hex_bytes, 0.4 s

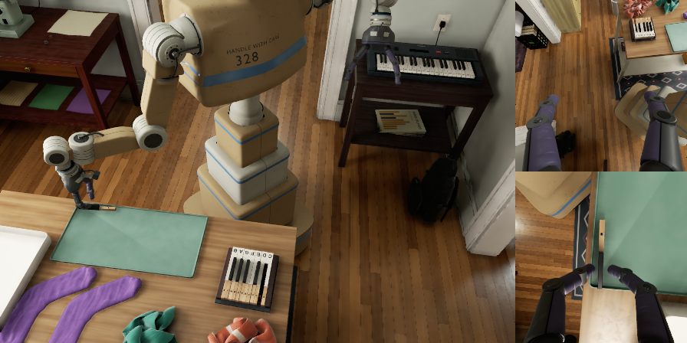R -552 1096 820, 11 99 -1, -7 0 -100, 18, tips 0 -17 146, 0 18 146. L 350 749 1023, -7 82 -57, -98 5 18, 126, tips 0 75 146, 0 -74 147. Base. Camera 1149, 0 76 65, 100 0 0

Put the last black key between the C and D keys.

7E27F68A4800800800DA6800800800800800800800800800800800800000800800800800800800800800800
